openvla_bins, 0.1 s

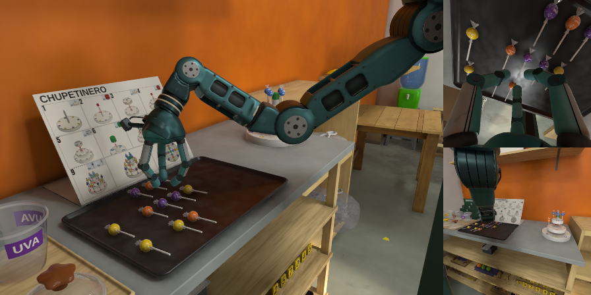R -130 71 786, -3 96 28, 69 -18 70, 29, tips 0 -23 152, 20 11 152, -19 11 152. Base. Camera 1237, -1 -94 -33

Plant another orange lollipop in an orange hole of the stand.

121 122 144 124 129 131 50 128 128 128 128 128 128 128 128 128 128 128 128
